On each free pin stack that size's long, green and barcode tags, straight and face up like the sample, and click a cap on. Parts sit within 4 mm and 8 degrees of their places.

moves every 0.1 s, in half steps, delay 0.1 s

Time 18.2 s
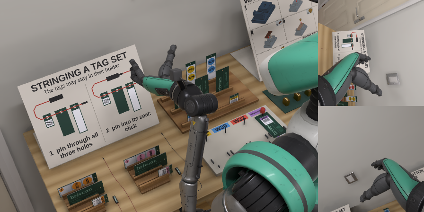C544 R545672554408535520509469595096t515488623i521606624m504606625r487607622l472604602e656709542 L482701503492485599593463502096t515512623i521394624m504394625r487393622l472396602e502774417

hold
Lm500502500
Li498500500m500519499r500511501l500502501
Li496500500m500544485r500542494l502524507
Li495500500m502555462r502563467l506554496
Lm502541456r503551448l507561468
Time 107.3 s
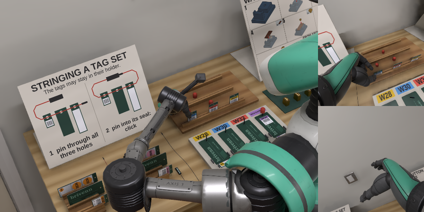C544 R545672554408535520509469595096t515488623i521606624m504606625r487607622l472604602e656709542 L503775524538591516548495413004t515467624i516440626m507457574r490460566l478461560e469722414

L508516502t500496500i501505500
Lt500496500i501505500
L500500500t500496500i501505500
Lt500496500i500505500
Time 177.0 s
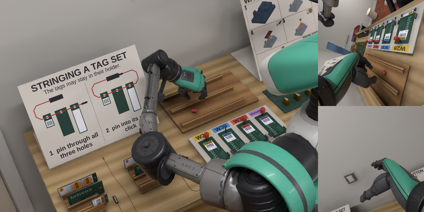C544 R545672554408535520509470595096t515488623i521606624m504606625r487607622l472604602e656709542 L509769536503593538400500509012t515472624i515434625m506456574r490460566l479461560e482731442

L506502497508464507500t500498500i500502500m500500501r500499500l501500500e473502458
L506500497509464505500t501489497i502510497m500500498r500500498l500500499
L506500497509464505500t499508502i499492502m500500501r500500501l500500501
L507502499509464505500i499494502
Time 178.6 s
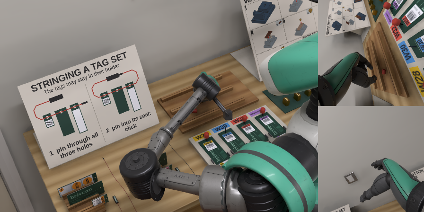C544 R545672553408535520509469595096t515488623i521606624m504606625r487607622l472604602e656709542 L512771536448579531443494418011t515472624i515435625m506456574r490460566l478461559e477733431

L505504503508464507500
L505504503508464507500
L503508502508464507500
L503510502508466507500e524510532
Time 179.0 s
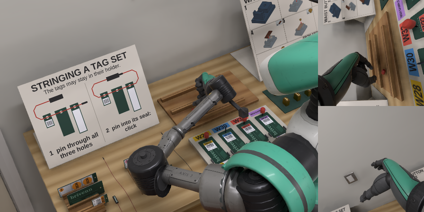C544 R545672554408535520509469595096t515488623i521606624m504606625r487607622l472604602e656709542 L512772536438575520466497406011t515472624i515435625m506456574r490460566l478461559e481737437

L503514502507472504500
L503514502507478504500
L503512499503486504500
hold
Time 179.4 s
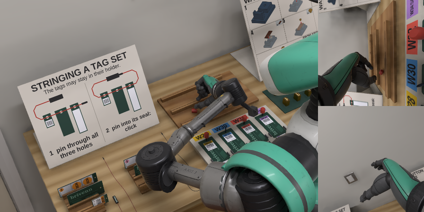C544 R545672554408535520509470595096t515488623i521606624m504606625r487607622l472604602e656709542 L513775536433573513482501402011t515472624i515435625m506456574r490460566l478461559e485739441

L500500500500500500500
hold
hold
L494512499
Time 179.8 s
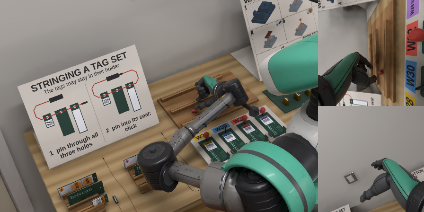C544 R545672553408535520509469595096t515488623i521606624m504606625r487607622l472604602e656709542 L513775536433573513482501402011t515472624i515435625m506456574r490460566l478461559e485739442

L489524499
L487532499
L490530501
L496526500
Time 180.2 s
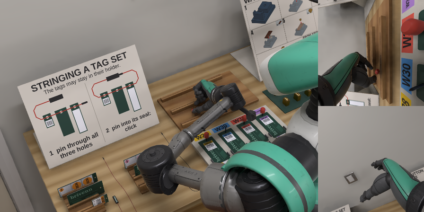C544 R545672553408535520509469595096t515488623i521606624m504606625r487607622l472604602e656709542 L510781536433573513482501402011t515472624i515435625m506456574r490460566l478461559e485741440

L498518499
L498510499
hold
Lt501500501
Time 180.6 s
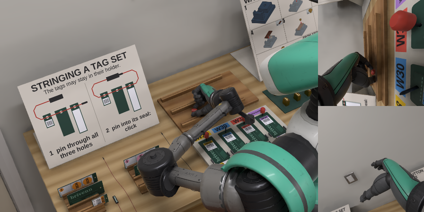C544 R545672553408535520509469595096t515488623i521606624m504606625r487607622l472604602e656709542 L510783536433573513482501402011t514471624i515435625m506456574r490460566l478461559e485742439

Lt502498501i500503500
Lt501496500i500505500
Lt501494500i500505500
Lt501495500i500506500
Lt501496500i501506500
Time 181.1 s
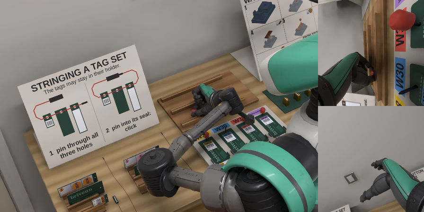C544 R545672554408535520509469595096t515488623i521606624m504606625r487607622l472604602e656709542 L510783536433573513482501402004t514467624i515439626m506456574r490460566l478461559e485742439

Lt501498499i501504499
Lt501494498i501506497m500500497r500500498l501500498
Lr500500497
Lt501491498i501508498m500500497l501500497
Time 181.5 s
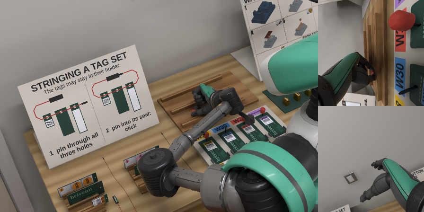C544 R545672554408535520509469595096t515488623i521606624m504606625r487607622l472604602e656709542 L510783536433573513482501402003t515467624i516441625m506456573r490460565l479461558e485742439

Lm500500497r500500497
Lm500500497r500500497l500500498
Lm500500497r500500497l500500498
Lm500500497r500500497l500500498
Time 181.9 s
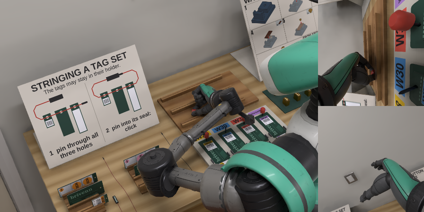C544 R545672553408535520509469595096t515488623i521606624m504606625r487607622l472604602e656709542 L510783536433573513482501402002t515466625i516441626m506456569r490460561l479460556e485742439

L500498500m500500497r500499498l500499498
L500490500497502494500m500500497r500499498l500499498
L499482502494504485500
L497482501494504483500
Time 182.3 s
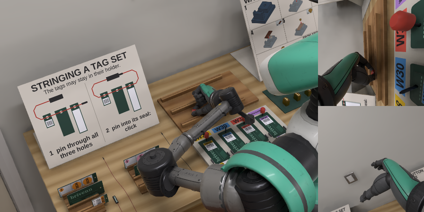C544 R545672554408535520509469595096t515488623i521606624m504606625r487607622l472604602e656709542 L510782536435575512481500402002t515466625i516442626m506456565r490459558l479460553e485742439

L497488501494504483500m500499499r499499499l500499499
L497492501494504483500
L496494500494504483500e490490492
L496496500494504483500
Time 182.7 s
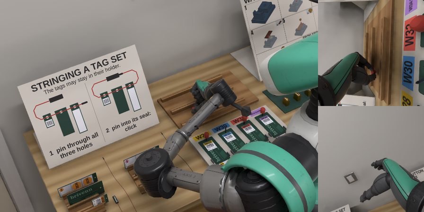C544 R545672553408535520509469595096t515488623i521606624m504606625r487607622l472604602e656709542 L510780536445583510478498402003t515466625i516442626m507455564r490458557l478459552e483740437

L497494501494504483500
L497496501491504479500
L497496501490506474500
L495496502488508468500
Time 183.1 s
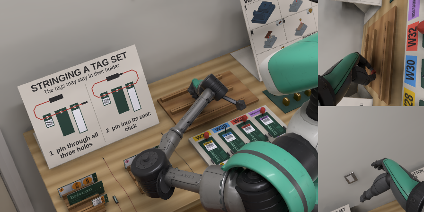C544 R545672553408535520509469595096t515488623i521606624m504606625r487607622l472604602e656709542 L510780536458590507475496403003t515466625i516442626m507455564r490458557l478458552e482739436

L493496501487508465500
L492496502487508465500
L494496503487508465500
L494498503487508465500
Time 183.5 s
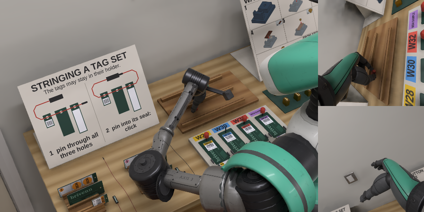C544 R545672553408535520509469595096t515488623i521606624m504606625r487607622l472604602e656709542 L510779536481598500468494406003t515466625i516442626m507455564r490458557l478458552e481740435

L495500502487508465500
L495500502487508465500
L494500503486508464500
L494500503486508464500
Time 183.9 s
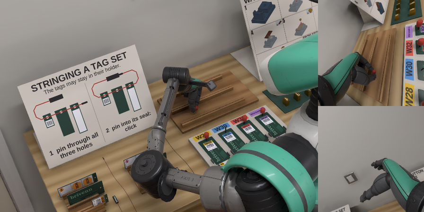C544 R545672553408535520509469595096t515488623i521606624m504606625r487607622l472604602e656709542 L509779536506599491461494408003t515466625i516442626m507455564r490458557l478458552e484741438

L494502503487508465500
L495502502488508468500
L495502502487508470500
L497502501490506476500
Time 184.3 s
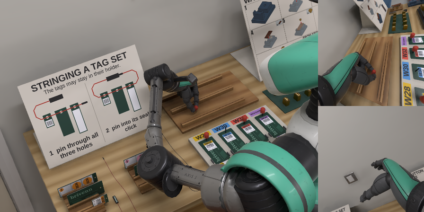C544 R545672554408535520509469595096t515488623i521606624m504606625r487607622l472604602e656709542 L509780536529594481454496411003t515466625i516442626m507455564r490458557l478458552e488742443

L499502502495504484500
L498502499496502491500
L498500499497500494500
L497500501497500496500
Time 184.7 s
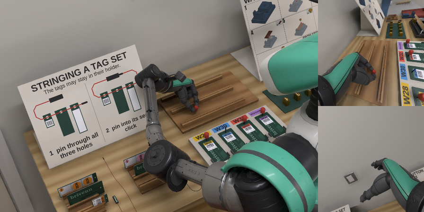C544 R545672554408535520509469595096t515488623i521606624m504606625r487607622l472604602e656709542 L509780536539589476451498413003t515466625i516442626m507455564r490458557l478458552e490741446

L499502502497502496500
L500502500497502496500
L500500500498500495500
L500500500498500495500
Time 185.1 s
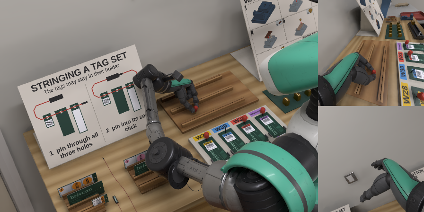C544 R545672554408535520509470595096t515488623i521606624m504606625r487607622l472604602e656709542 L509780536542587474451498413003t515466625i516442626m507455564r490458557l478458552e492741448

hold
L500502500497502496500
L500502500498502495500
L499502502498502495500
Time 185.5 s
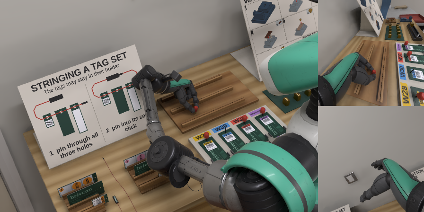C544 R545672553408535520509469595096t515488623i521606624m504606625r487607622l472604602e656709542 L509781536545585473450499413003t515466625i516442626m507455564r490458557l478458552e493740449

L498506499
L500508500499500497500
L500512500t500494498i501507498
L500508500t500498499i500502499
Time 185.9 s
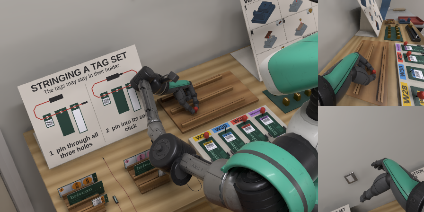C544 R545672554408535520509469595096t515488623i521606624m504606625r487607622l472604602e656709542 L509782536547584472449499414003t515466625i516442626m507455564r490458557l478458552e494740450

Lt500501500i500499500
Lt500501500i500498500
Lt500502500i500498500
Lt500502500i499498500
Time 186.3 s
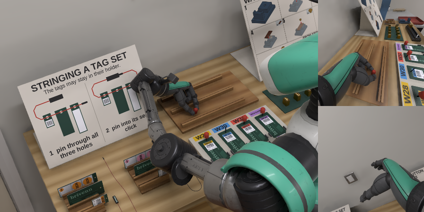C544 R545672554408535520509469595096t515488623i521606624m504606625r487607622l472604602e656709542 L509783536547584472449500414006t515468625i516440626m507455564r490458557l478458552e494740450

Lt500505500i499494500m500500502r500500501l500501501
Lm500501505r500500502l500502504
Lt501502500m500500504r500501506l500500503
Lm500501506l500500503
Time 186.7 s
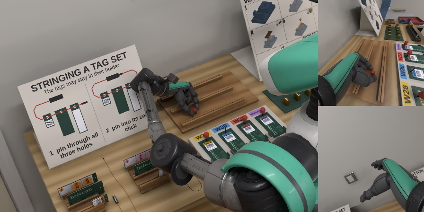C544 R545672554408535520509469595096t515488623i521606624m504606625r487607622l472604602e656709542 L509783536547584472449499414012t514472625i515434626m507456568r490458559l478460554e494740450

L500496500502500501500m500501505r500500504l500500503
L501482498505502507500r500500502
L504466497509506512500i500501499m499500502r500500502
L504468497512508516500m499500502l501500501e478490478
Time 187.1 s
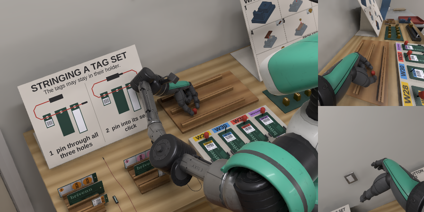C544 R545672554408535520509470595096t515488623i521606624m504606625r487607622l472604602e656709542 L509781536544586474449500414012t515472625i515433626m507457573r490459564l478460558e492740449

L504480497514506517500
L504490497515506518500m500500501r500501501
L504492497517508519500l500501501
L505492496520510522500
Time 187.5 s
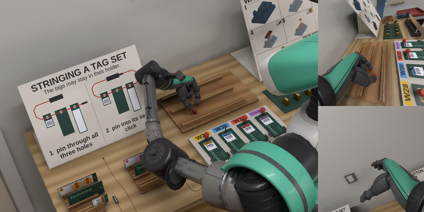C544 R545672554408535520509469595096t515488623i521606624m504606625r487607622l472604602e656709542 L509777536531593481444502417012t515472625i515434625m506457574r490460566l478460558e488740444

L505492496521510528500
L505494496523512529500l501500501
L505494496523512529500
L506496494523512529500l501500500
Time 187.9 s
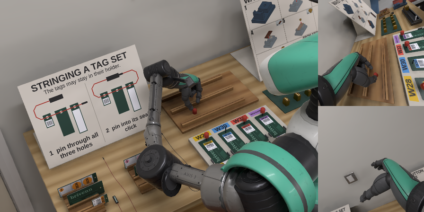C544 R545672553408535520509469595096t515488623i521606624m504606625r487607622l472604602e656709542 L509776536511599494437502422012t515472625i515434625m506457574r490460566l478461560e484741439

L507494495525510530500
L506496494526510528500
L505498496522510526500
L505498496518510521500
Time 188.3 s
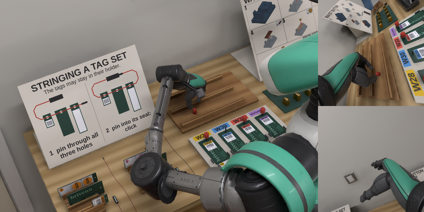C544 R545672554408535520509469595096t515488623i521606624m504606625r487607622l472604602e656709542 L509775536490599512431502427012t515472625i515434625m506457574r490460566l479461559e481742433

L504496497514508517500
L501500498509504509500e493494492
hold
L500498500500500500500
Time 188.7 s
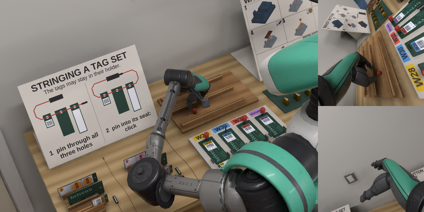C544 R545672554408535520509469595096t515488623i521606624m504606625r487607622l472604602e656709542 L510775536480596521428500431012t515472625i515434625m506457574r490460566l479461559e480741431

hold
L500502500
L499516497498500499500
L500532496
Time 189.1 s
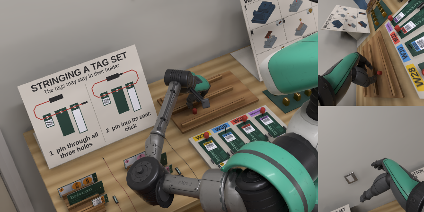C544 R545672554408535520509469595096t515488623i521606624m504606625r487607622l472604602e656709542 L510776536481596520428500431012t515472625i515434625m506457574r490460566l479461559e480741431

L499538497498500499500
L500532500
L500518500
hold
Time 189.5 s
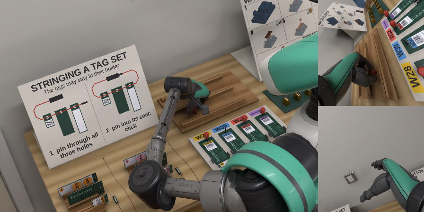C544 R545672554408535520509469595096t515488623i521606624m504606625r487607622l472604602e656709542 L510782535481596519428500431012t515472625i515434625m506457574r490460566l479461559e481744431

hold
Lt500497500i500502500
Lt499495500i500504500
Lt499495500
Lt500495500i501504500
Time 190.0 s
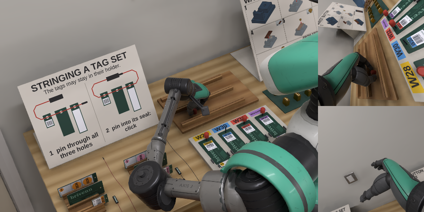C544 R545672554408535520509469595096t515488623i521606624m504606625r487607622l472604602e656709542 L510782535481596519428500431006t515468625i515437625m506457574r490460566l479461559e481744430

Lt500495500i500504500
Lt500495500i500504500
Lt500497499i500502499
Lt501493497i501506497m500500498r500499498l500500498
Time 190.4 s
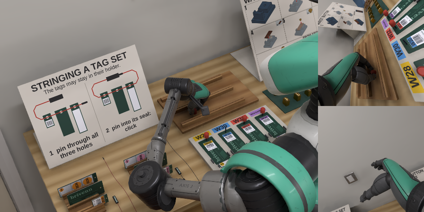C544 R545672553408535520509469595096t515488623i521606624m504606625r487607622l472604602e656709542 L510782535481596519428500431003t515465625i515439626m506457574r490460566l479461559e481744430

Lt501492497i501508497m500500497r500500497
Lt501491497i501508498r500500497l501500497
Lm500500497r500500497
Lm500500497r500500497l501499497
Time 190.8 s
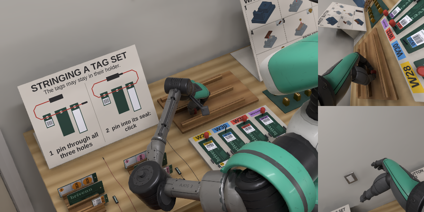C544 R545672554408535520509469595096t515488623i521606624m504606625r487607622l472604602e656709542 L509782535481596519428500431002t515465624i515439625m506457571r490460563l479461556e481744430

Lt501492498m500500497r500500497
L501494498
L501468498m500500497r500499497l500500498
L506442494500502500500
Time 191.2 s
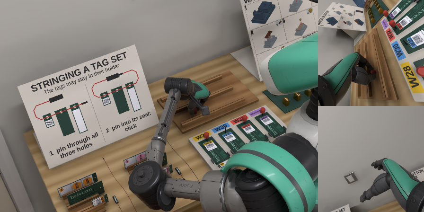C544 R545672554408535520509469595096t515488623i521606624m504606625r487607622l472604602e656709542 L510780535481596519428500431002t515465624i515439625m506456568r490460560l479460554e481743431

L524432477500504500500
L542440457500506500500m500500497r500499498l500499498
L556464440500506500500
L566486431500506500500
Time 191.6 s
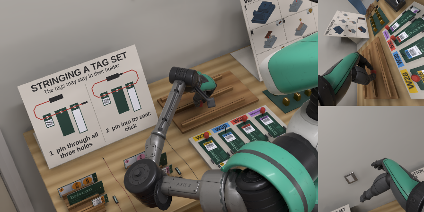C544 R545672554408535520509469595096t515488623i521606624m504606625r487607622l472604602e656709542 L517768528482596521426500433002t515465624i515439625m506456565r490459557l478459552e478740428

L570500427500506500500m500499498r499499499l500499499e489506466
L569502431500506500500
L554512445500506500500
L537520463
